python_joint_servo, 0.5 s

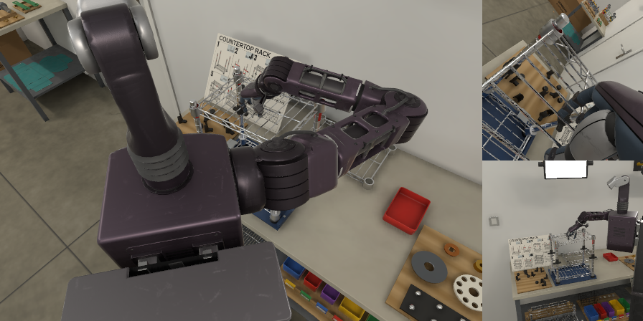R joints 64 69 -64 129 62 -65 20, 449 -193 343, 10 -14 -99, 79 61 0, 17, tips 10 24 106, 18 72 106, 5 34 54, -11 71 103, -17 32 46. Torso joints 791. Base. Camera -219 -77 934, 64 -6 -76, -17 -98 -6
arm.servo_j([1.112, 1.197, -1.113, 2.249, 1.084, -1.140, 0.350])
arm.gripper.move(0.017)
arm.move_thumb(0.010, 0.024, 0.106)
arm.move_index(0.018, 0.072, 0.106)
arm.move_middle(0.005, 0.034, 0.054)
arm.move_ring(-0.011, 0.071, 0.103)
arm.move_little(-0.017, 0.032, 0.046)
torso.move(0.791)
base.move(0.000, 0.000, 0.000)

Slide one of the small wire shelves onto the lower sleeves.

arm.servo_j([0.948, 1.179, -1.177, 2.206, 0.883, -0.999, 0.382])
arm.gripper.move(0.002)
arm.move_thumb(0.013, 0.051, 0.098)
arm.move_index(0.018, 0.055, 0.105)
arm.move_ring(-0.011, 0.063, 0.102)
arm.move_little(-0.017, 0.032, 0.045)
